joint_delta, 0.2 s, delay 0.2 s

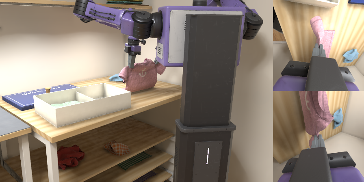R joints 126 -2 40 97 -90 -21 -23, 551 72 182, 46 36 -81, 55 60 58, 3. L joints 124 63 48 129 61 87 -24, 419 252 184, 11 9 -99, 86 49 14, 3. Torso joints 807. Base. Camera -1089 424 455, 95 -13 -27, -13 -99 1

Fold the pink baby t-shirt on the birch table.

R477509488535551474438497 L434482493531488441563499 B500500500
